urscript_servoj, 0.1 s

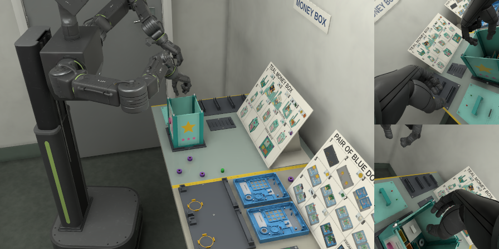R joints 94 32 -94 116 62 -64 57, 479 6 215, 0 -1 -100, 82 58 -1, 22, tips 12 22 105, 20 56 106, 5 57 105, -9 34 56, -18 33 50. L joints 130 64 -126 139 65 -61 71, 435 189 251, 3 -2 -100, -98 18 -3, 15, tips 13 -25 104, 20 -53 105, 5 -53 105, -8 -34 55, -18 -33 50. Torso joints 732. Base. Camera 594 -1472 1092, -5 82 -58, 100 5 -2
servoj([1.6487, 0.5524, -1.6405, 2.0258, 1.0897, -1.1211, 0.9878]) # right
rq_move(186) # right
set_thumb([0.012, 0.022, 0.105]) # right
set_index([0.020, 0.056, 0.106]) # right
set_middle([0.005, 0.057, 0.105]) # right
set_ring([-0.009, 0.034, 0.056]) # right
set_little([-0.018, 0.033, 0.050]) # right
servoj([2.2700, 1.1206, -2.1922, 2.4178, 1.1351, -1.0580, 1.2379]) # left
rq_move(208) # left
set_thumb([0.013, -0.025, 0.104]) # left
set_index([0.020, -0.053, 0.105]) # left
set_middle([0.005, -0.053, 0.105]) # left
set_ring([-0.008, -0.034, 0.055]) # left
set_little([-0.018, -0.033, 0.050]) # left
set_torso([0.732])
set_base([0.000, 0.000, 0.0000])

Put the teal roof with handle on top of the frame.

servoj([1.6611, 0.3024, -1.6782, 1.9439, 0.9942, -1.2502, 1.3134]) # right
rq_move(187) # right
set_thumb([0.013, 0.022, 0.104]) # right
servoj([2.3282, 1.4035, -2.1737, 2.3315, 1.3693, -1.0470, 0.6623]) # left
set_ring([-0.008, -0.034, 0.054]) # left
set_little([-0.018, -0.033, 0.049]) # left
set_torso([0.730])
set_base([0.000, 0.000, -0.0004])
